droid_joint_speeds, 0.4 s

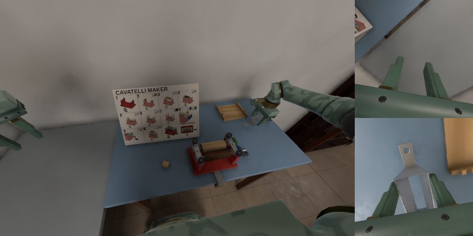R joints 74 62 -84 58 -115 84 -118, 499 -553 73, 2 0 -100, 100 0 2, 53. L joints 136 73 -117 120 -113 114 -135, 387 350 318, 0 -1 -100, -62 79 -1, 36. Torso joints 337. Base. Camera 144 -16 591, 66 -13 -74, -19 -98 0

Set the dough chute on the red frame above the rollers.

[0.21, 0.06, -0.04, 0.95, -0.31, 0.33, 0.79, 0.61, 0.00, 0.00, 0.00, 0.00, 0.00, 0.00, 0.00, 0.67, 0.000, 0.000, 0.000, 0.000]
